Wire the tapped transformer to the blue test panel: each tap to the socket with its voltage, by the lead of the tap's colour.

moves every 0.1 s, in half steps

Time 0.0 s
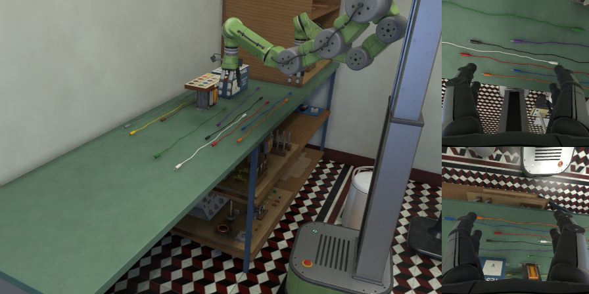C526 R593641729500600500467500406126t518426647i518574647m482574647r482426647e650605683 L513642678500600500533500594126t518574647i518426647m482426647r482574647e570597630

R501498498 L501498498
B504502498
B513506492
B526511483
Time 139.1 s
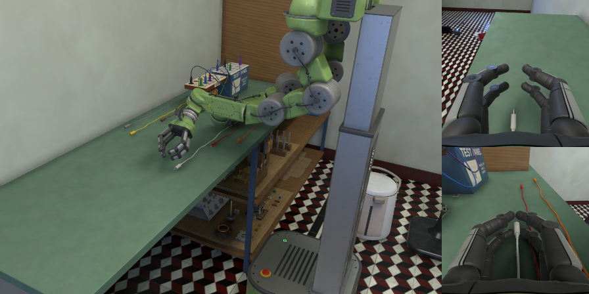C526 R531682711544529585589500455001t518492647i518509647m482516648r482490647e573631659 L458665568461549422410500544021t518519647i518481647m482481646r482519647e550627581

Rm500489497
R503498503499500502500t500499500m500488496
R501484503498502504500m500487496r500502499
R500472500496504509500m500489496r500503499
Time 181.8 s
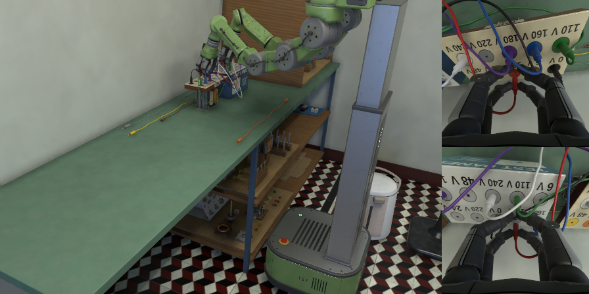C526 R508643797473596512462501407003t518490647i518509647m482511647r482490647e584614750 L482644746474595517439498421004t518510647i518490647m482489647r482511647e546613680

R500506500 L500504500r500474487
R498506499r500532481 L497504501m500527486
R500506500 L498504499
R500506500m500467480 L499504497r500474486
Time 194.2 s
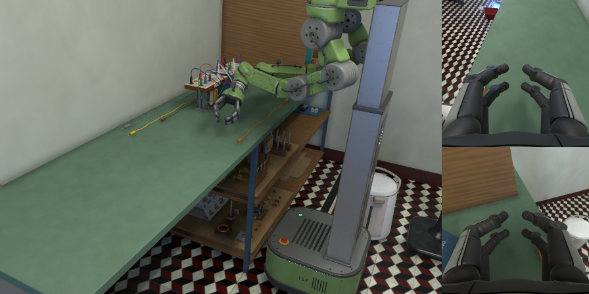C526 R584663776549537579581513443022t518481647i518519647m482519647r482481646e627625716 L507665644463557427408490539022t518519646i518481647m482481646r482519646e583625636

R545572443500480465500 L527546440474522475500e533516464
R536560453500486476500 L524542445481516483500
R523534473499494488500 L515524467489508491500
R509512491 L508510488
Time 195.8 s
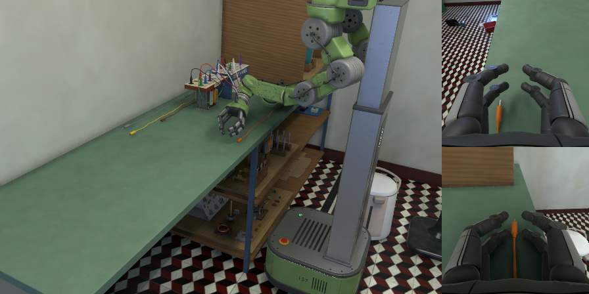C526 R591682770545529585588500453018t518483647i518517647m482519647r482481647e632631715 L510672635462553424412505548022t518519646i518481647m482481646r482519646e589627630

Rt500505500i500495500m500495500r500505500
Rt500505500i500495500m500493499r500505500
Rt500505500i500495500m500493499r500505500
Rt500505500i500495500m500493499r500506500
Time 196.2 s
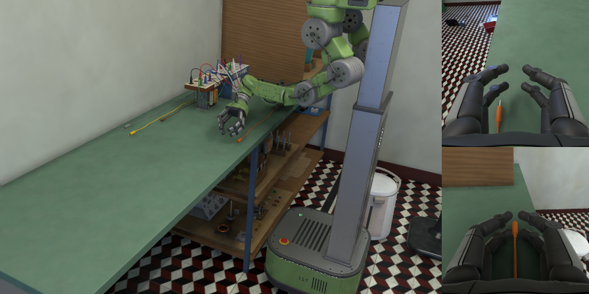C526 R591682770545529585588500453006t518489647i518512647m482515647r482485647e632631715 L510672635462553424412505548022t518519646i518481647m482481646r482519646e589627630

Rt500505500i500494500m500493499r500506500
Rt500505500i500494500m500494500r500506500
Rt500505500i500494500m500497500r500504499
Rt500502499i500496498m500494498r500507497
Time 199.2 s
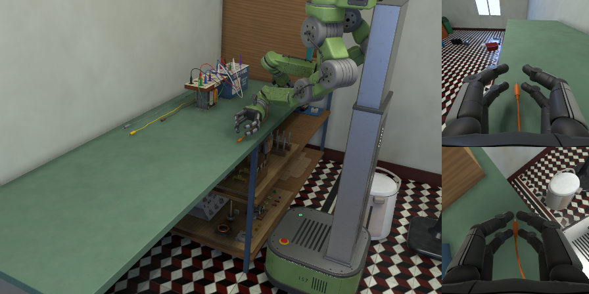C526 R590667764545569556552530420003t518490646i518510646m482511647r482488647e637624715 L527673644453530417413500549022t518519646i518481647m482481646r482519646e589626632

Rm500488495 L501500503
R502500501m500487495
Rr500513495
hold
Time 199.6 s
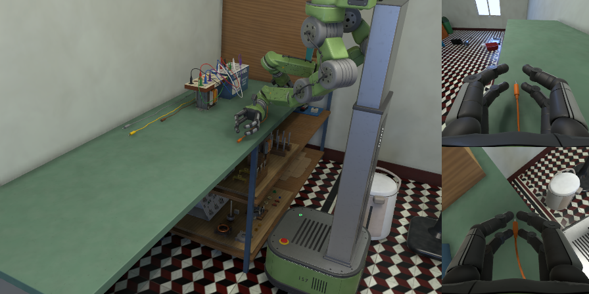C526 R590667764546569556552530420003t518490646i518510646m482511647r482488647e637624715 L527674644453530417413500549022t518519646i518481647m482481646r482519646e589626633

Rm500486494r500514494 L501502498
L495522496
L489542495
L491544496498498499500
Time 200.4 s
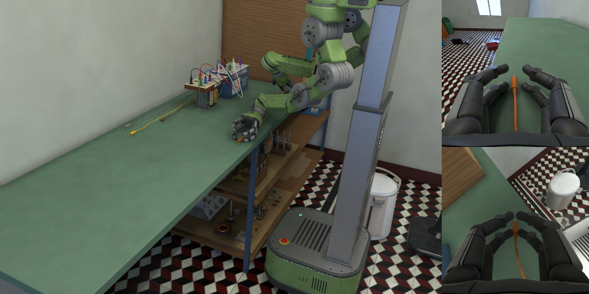C526 R590667764545569556552530420003t518490646i518510646m482511647r482489647e637624715 L525682644453529416413500549022t518519646i518481647m482481646r482519646e587631635

Rr500516493 Lt500496500i500505500m500504500r500496500
Rm500484493 Lt500496500i500505500m500504500
Rm500483493 Lt500496500i500505500m500505500r500495500
Rr500517493 Lt500496501i500505500m500506500r500494500
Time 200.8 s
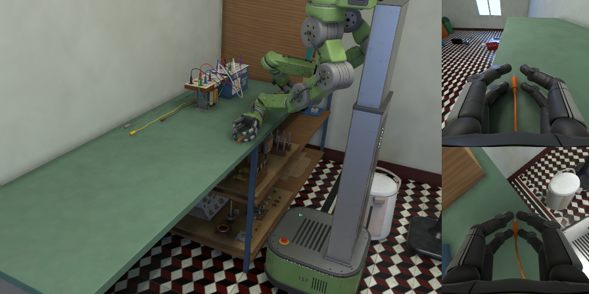C526 R590667764545569556552530420003t518490646i518510646m482511647r482489647e637624715 L525682644453529416413500549012t518514646i518486647m482481647r482518647e587631635

Lt500496500i500505500
Rm500483492 Lt500495500i500505500m500507499r500493499
Rm500482492r500517492 Lt500494500i500505500m500508499r500492499
Rr500518492 Li500505500m500509499r500492499
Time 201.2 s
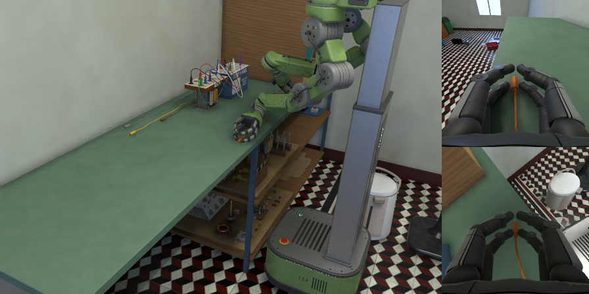C526 R590667764545569556552530420003t518490646i518510646m482511647r482489647e637624715 L525682644453529416413500549000t518508647i518492647m482483648r482514648e587631635

Lt500495500i500505500r500492499
Lt500502500i500498500m500508498r500496499
Rm500481491 Lm500509498r500498499
Rr500519491 Lm500510497
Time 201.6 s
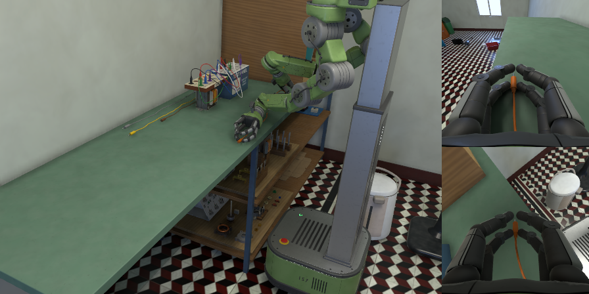C526 R590667764545569556552530420003t518490646i518510646m482511647r482489647e637624715 L525682644454529416413501549001t518509647i518491647m482484649r482510647e587631635

Lm500511497
R496498500499502502500 L499502497502500501500m500512496r500498499
R487488505501504507500m500480491 L498490499505500502500m500513496
R477476512502504514500 L497474503509498504500m500513496
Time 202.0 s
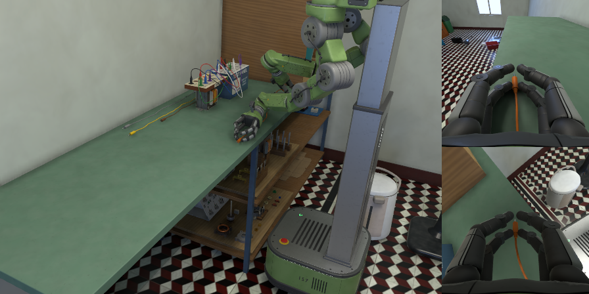C526 R588665765544571555550532419003t518490646i518510646m482511647r482489647e636624715 L525681644454530417413499548003t518509647i518490647m482489648r482513648e588631635

R471470516503506519500m500480490r500520490 L497464507514496508500m500511496r500496498
R471470516503506519500 L496462514520492513500m500510496r500494498
R473470516503506519500m500479490 L495466517528490517500r500492497
R473472516503506519500 L493468521531488518500m500509496
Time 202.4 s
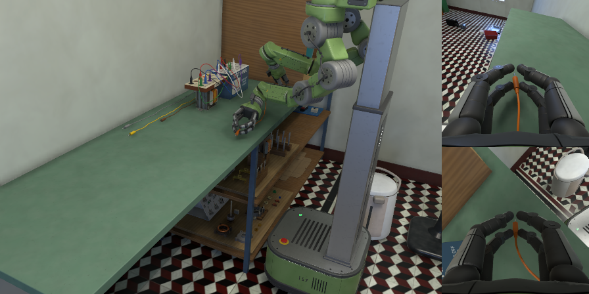C526 R582659769537575555541540418003t518490646i518510646m482511647r482489647e633625716 L523674647455540420411483542003t518509647i518490647m482490647r482514648e588628633

R473472516503506519500 L492470518531488518500m500509495r500490496
R474474515503504519500r500521490 L492472518529488517500
R483482508501502512500 L495482511519492511500r500489496
Rm500478489 L500494504r500489496
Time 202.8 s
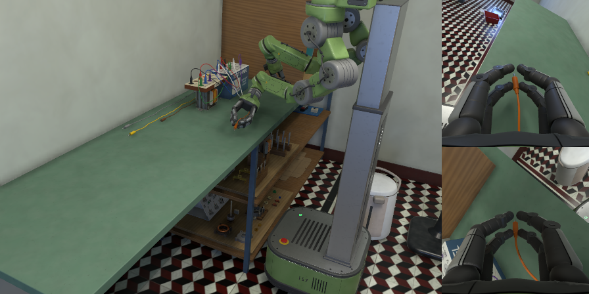C526 R577655771531578555535544417003t518490646i518510646m482511647r482489647e630625717 L522669651456549425410469531003t518509647i518490647m482490646r482513647e589627632

Lr500488496
R503498499 Lr500488496
Rr500522489 Lr500487496
Rm500477489 Lr500487496
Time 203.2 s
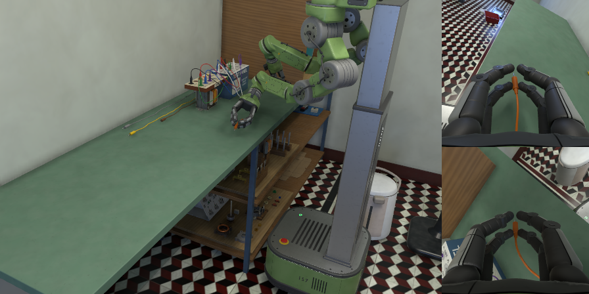C526 R577655771530578555535544417003t518490646i518510646m482511647r482489647e630625717 L522669651456549425410469532003t518509647i518490647m482489647r482512647e589627633

R497494503500502504500 L501494503507498505500r500487495
R485484509501504512500 L498484510519494511500m500512496r500487495
R475474513503506517500m500477488r500523489 L495476517528490515500m500512495r500487494
R472472514503506519500 L493472521531488518500r500486494
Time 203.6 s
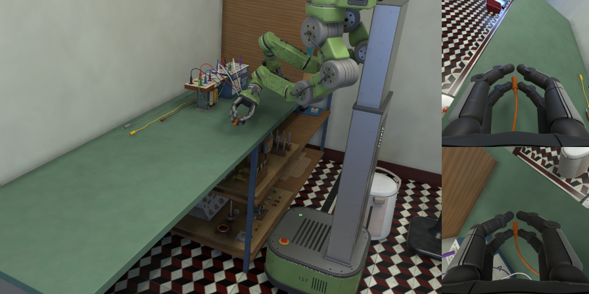C526 R573652773526580555528548417003t518490646i518510646m482511647r482489647e628625717 L521666653456556430412458522003t518509647i518490647m482488647r482511647e589628632

R471472516503506519500m500476488 L492472523533488519500m500513495
R473470516503506519500 L493472521533488519500
R471470516503506519500r500523488 L493472521533488519500m500514494r500486494
R474472515503504519500 L493474521531488518500
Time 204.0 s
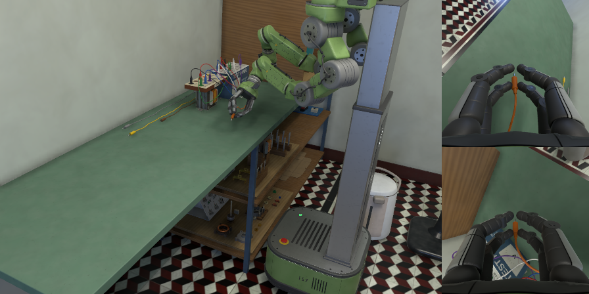C526 R567646777517582555518553417003t518490646i518510646m482511647r482489647e623625719 L519661659453565441418443502003t518509647i518490647m482488647r482511647e589629631

R474472515502504521500r500524488 L492474523531488518500m500515494
R471472516502506521500m500475487 L494474524531488518500
R469472515503506519500 L494474524534488517500m500516494
R471472516503506519500 L492476523534488517500m500516493r500485493
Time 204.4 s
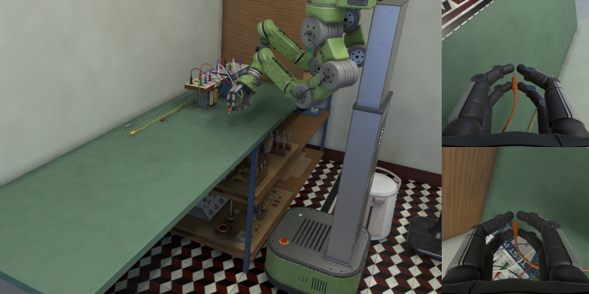C526 R560641781508582556507556417003t518490646i518510646m482511647r482489647e619626721 L517656664449572453426435481003t518509647i518490647m482488647r482511647e589630631

R471472516503506519500 L492476523531488518500
R473472516503506519500r500525488 L495476522531488518500m500517493
R473474516501506518500 L494476524533488519500
R474474519501506518500m500474486r500525487 L491476525533488519500m500517492r500484493
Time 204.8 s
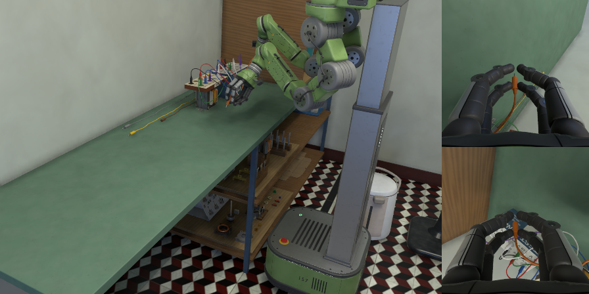C526 R554635784500583556496556418003t518490646i518510646m482511647r482489647e614625724 L515651669443574465438433459003t518509647i518490647m482488647r482511647e589633631

R475476522497506516500 L491476525531488518500m500518492
R478478525495506515500 L493476525531488518500
R480482530492506514500 L493478525532488516500
R483484534490508513500r500526487 L492476527533488519500m500519492
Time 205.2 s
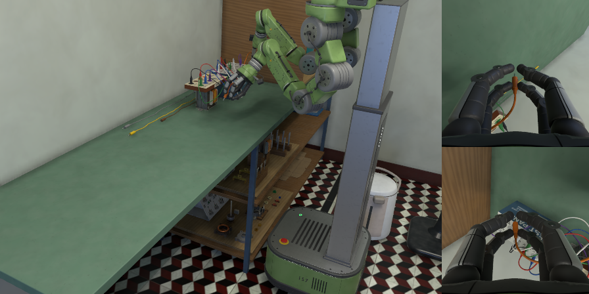C526 R549631790494585553486552416003t518490646i518510646m482511647r482489647e609624729 L513647675436574477451438439003t518509647i518490647m482488647r482511647e589637632

R484486537487508510500m500473486 L492476527533488519500m500519491
R486488537487508510500r500526486 L492476527531488518500
R487488538484508511500 L493476532530488516500m500520491r500483493
R487488538484508511500 L494474543528490510500m500520490r500483492
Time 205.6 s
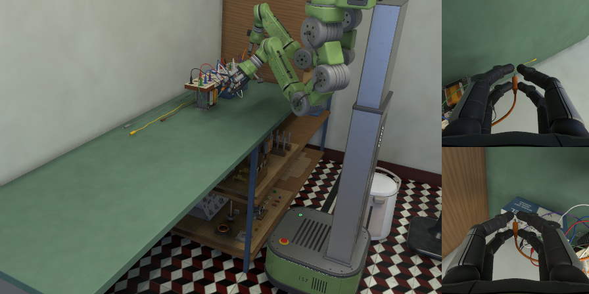C526 R545629798492589544478541412003t518490646i518510646m482511647r482489647e603619736 L511642682429569487464449422003t518509647i518490647m482489647r482511647e588640634

R487486540484508511500m500473485 L496472559526490501500
R487488540485508509500m500472485 L497468580522488490500m500520490
R485488539487508510500r500527486 L499466596518488484500r500482492
R485488539486508511500 L500464603516490479500m500521490
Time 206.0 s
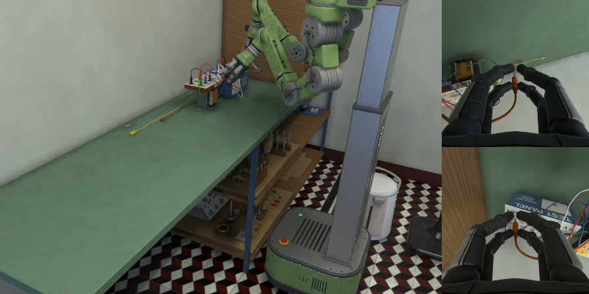C526 R541627807488593535470530409003t518490646i518510646m482511647r482489647e599614745 L511636700436576492468463413003t518509647i518490647m482489647r482511647e581635648

R487488538484508511500r500527485 L502464604516490479500
R487486538484508511500 L502462604517490477500r500481492
R486488536485506509500 L502464604517490477500m500521489r500481491
R486488536487506510500 L500462603517492477500
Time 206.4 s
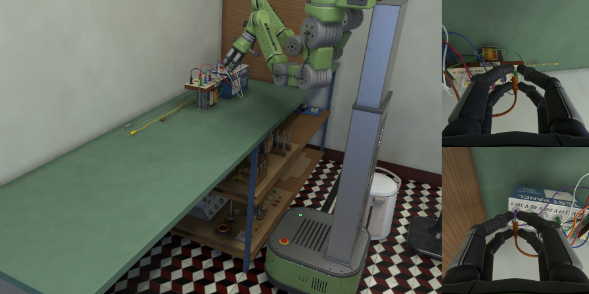C526 R538625815484596524464517408003t518490646i518510646m482511647r482489647e596609754 L511629723449586496471478407003t518509647i518490647m482489647r482511647e572621667

R485488535487508510500m500471484 L500464603517492477500m500522489
R483490534487508510500r500528485 L500464603517490477500r500480491
R480494530489508510500 L497466600517490477500
R476500524490506509500 L492470593516492479500m500522489r500480490
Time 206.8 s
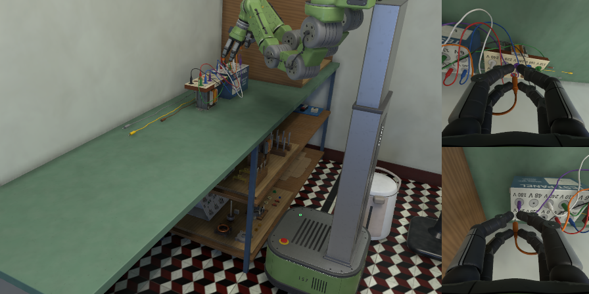C526 R534625822478596517458506410003t518490646i518510646m482511647r482489647e593604762 L511622745464593501476492403003t518509647i518490647m482489647r482511647e564606684

R472504518492504508500r500528484 L477484577514494484500
R468510512495504507500 L452502553511496490500r500479490
R468516508498504505500 L432520531507498494500
R471522502m500470483 L417534514505500498500m500523489r500479490
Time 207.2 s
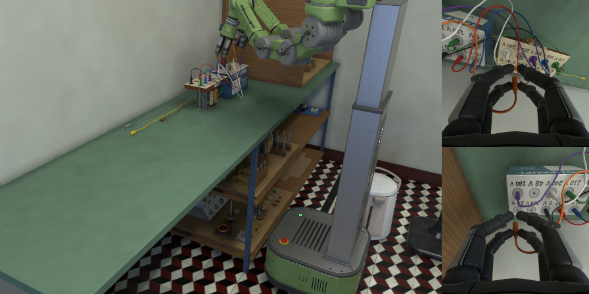C526 R527628826475596513455501411003t518490646i518510646m482511647r482489647e590602766 L500623756471596505479498402003t518509647i518490647m482489647r482511647e555599693

R476524500501502503500 L419544506
R483528499501502503500r500529484 L436554502m500523488
R490522498 L461548500
L482526496m500524488
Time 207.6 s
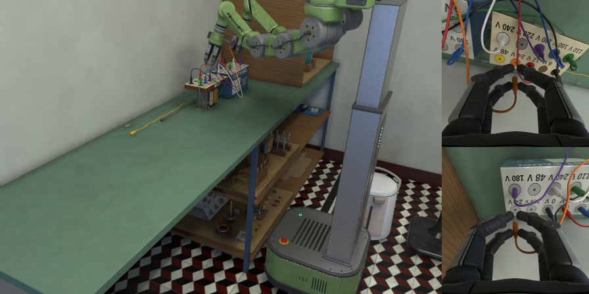C526 R523633826475596513454500411003t518490646i518510646m482511647r482489647e589605766 L489633758472596506478499402003t518509647i518490647m482489647r482511647e548597693

R501498498 Lr500478489
L502500495
Rm500469482r500529483 Le500476496
Lm500524487
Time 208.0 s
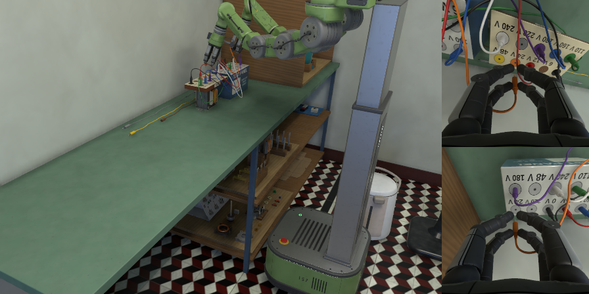C526 R523633826474596514454501411003t518490646i518510646m482511647r482489647e588605766 L488633758471595506478500402003t518509647i518490647m482489647r482511647e548598693

Lm500525487r500477489
R501498494 L501498494
R501496492r500530483 L501498492
hold
R502496496m500468482 Lr500477489
